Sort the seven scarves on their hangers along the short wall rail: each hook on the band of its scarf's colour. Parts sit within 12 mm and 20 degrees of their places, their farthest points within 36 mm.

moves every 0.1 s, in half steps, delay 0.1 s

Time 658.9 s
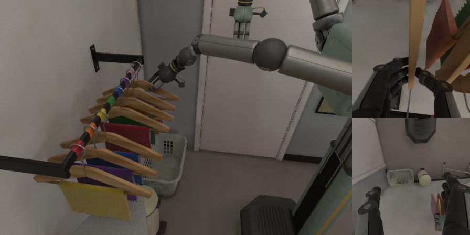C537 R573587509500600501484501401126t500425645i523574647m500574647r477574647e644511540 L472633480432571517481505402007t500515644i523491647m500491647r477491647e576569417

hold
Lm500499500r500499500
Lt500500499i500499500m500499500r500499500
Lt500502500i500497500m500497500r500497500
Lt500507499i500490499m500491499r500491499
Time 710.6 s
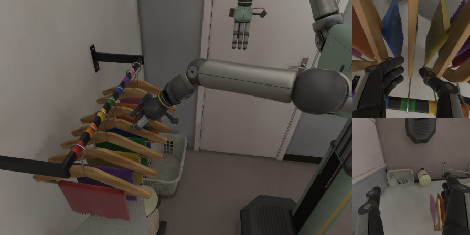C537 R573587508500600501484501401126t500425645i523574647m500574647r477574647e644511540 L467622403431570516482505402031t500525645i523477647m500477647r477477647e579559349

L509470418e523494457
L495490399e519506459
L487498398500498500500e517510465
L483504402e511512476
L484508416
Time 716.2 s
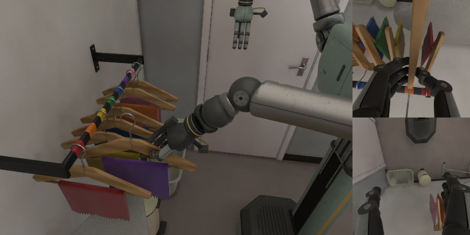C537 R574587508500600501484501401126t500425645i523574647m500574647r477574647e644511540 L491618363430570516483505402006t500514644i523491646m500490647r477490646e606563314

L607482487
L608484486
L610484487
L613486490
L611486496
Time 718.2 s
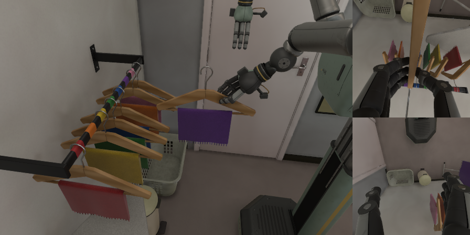C537 R574587509500600501484501401126t500425645i523574647m500574647r477574647e644511540 L540613430431571515483505402006t500514644i523491646m500490647r477490647e590533352

L402508527e464542520
L396508515
L394508511
L394508511
L396512512e473530527
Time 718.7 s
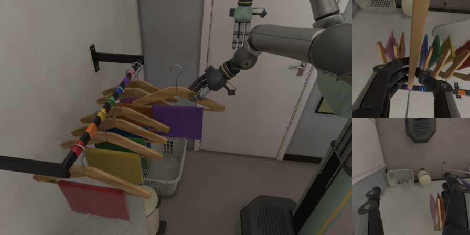C537 R573587508500600501484501401126t500425645i523574647m500574647r477574647e644511540 L512616436431571515483505402006t500514644i523491646m500490647r477490647e582543358

L396514512e474528536
L396514512e474532543
L397514511e473536547
L404512508e476534550
L419510505e480530548
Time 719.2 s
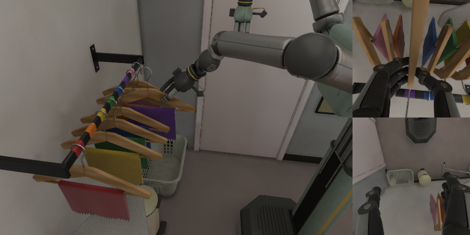C537 R573587508500600501484501401126t500425645i523574647m500574647r477574647e644511540 L484621441432571515483505402006t500514644i523491646m500490647r477490647e575551371

L442506503
L468500498
L492496497
hold
hold
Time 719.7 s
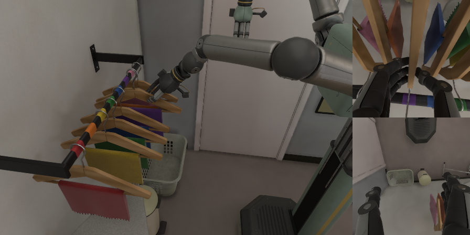C537 R573587508500600501484501401126t500425645i523574647m500574647r477574647e644511540 L475623442431571515483504402006t500514644i523491646m500490647r477490647e573554376

hold
hold
L500500497
hold
L502498497
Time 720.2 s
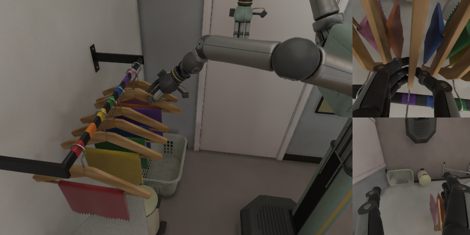C537 R573587509500600501484501401126t500425645i523574647m500574647r477574647e644511540 L475623441431571515483504402006t500514644i523491646m500490647r477490647e573554376

hold
hold
L490498500
L478500503
L478506505
L485512503
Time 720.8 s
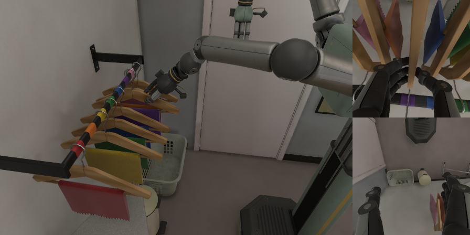C537 R574587508500600501484501401126t500425645i523574647m500574647r477574647e644511540 L471623442431571515483505402006t500514644i523491646m500490647r477490647e572556379

L490518500
L494520501
L496522499
L494522498502498501500
L493518499t500476488m500516492r500515493
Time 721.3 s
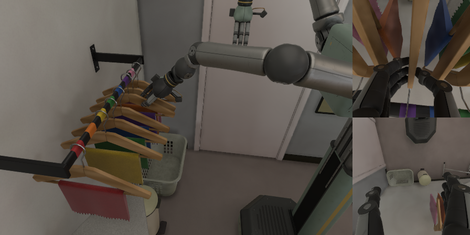C537 R574587508500600501484501401126t500425645i523574647m500574647r477574647e644511540 L468630442431571515483504402006t500514644i523491646m500490647r477490647e571561381

L496516502t500481492i500510496m500512495r500511495
L500510500t500493498i500504499m500504499r500504499
L503504500t500500499i500499500m500499500r500499500
Lt500500499
L504500498t500500499m500499500r500499500
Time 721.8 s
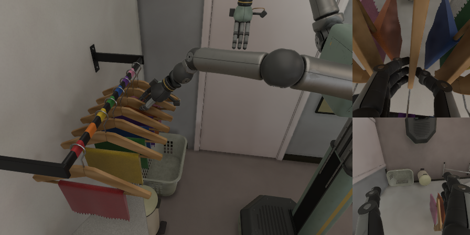C537 R573587509500600501484501401126t500425645i523574647m500574647r477574647e644511540 L466633442431570515484505401009t500516645i523489647m500489647r477489647e570563382

Lt500500499i500499500m500499500r500499500
Lt500502500i500497500m500497500r500497500
Lt500507500i500491500m500491500r500492500
Lt500511501i500488500m500489500r500489500
Lt500509501
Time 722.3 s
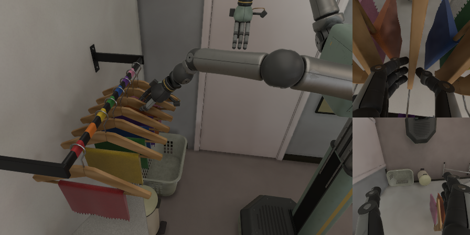C537 R573587508500600501484501401126t500425645i523574647m500574647r477574647e644511540 L466633442431570515483505401022t500521645i523482647m500482647r477482647e570563382

Lt500504500
L506496499i500498500
hold
hold
hold
L512482497
